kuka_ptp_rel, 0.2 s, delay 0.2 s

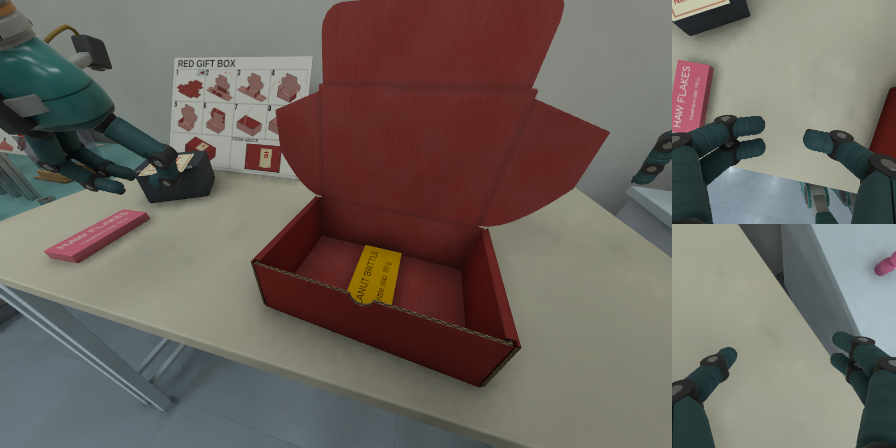R joints 77 95 -80 111 -104 68 -3, 446 -466 121, 22 -23 -95, -74 -67 -1, 93, tips 0 -56 146, 12 55 147, -12 55 146. L joints 105 78 -107 126 -111 54 -17, 454 240 121, 37 -4 -93, -9 -100 1, 32, tips 0 26 130, 12 -24 130, -12 -24 131. Torso joints 474. Base. Head 0 35. Camera 196 0 243, 82 0 -57, 0 -100 0

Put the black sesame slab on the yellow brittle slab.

R: PTP_REL {A1 0.03, A2 -0.02, A3 0.01, A4 0.04, A5 -0.02, A6 0.06, A7 0.06}
R: GRIP(93.5)
L: PTP_REL {A1 -0.02, A2 0.06, A3 -0.01, A4 -0.01, A5 0.00, A6 -0.05, A7 -0.06}
L: GRIP(32.8)
SET_base({forward 0.1, left 0.9, turn_left 6.35})
